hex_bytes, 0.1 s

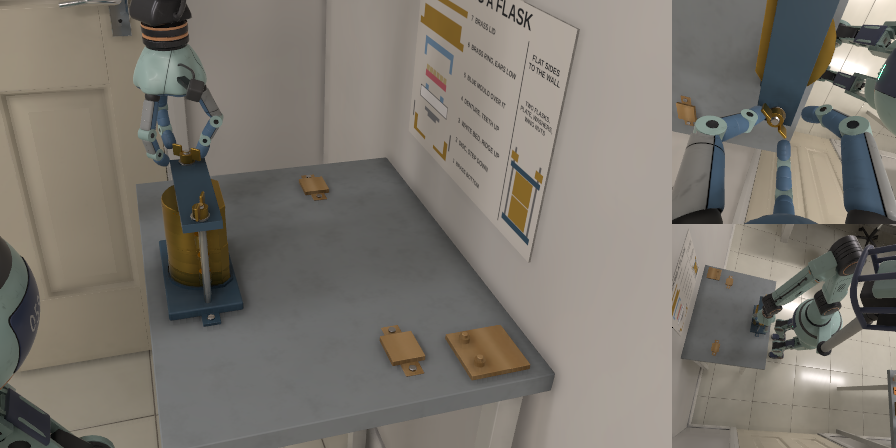R -213 434 896, 1 100 0, -100 1 -4, 47, tips 0 -32 147, 27 16 147, -27 15 146. Base. Camera 605, 1 53 85, 100 -3 0

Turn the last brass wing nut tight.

7E57FF8067F47FBA1CAB5800800800800800800800800800800800800
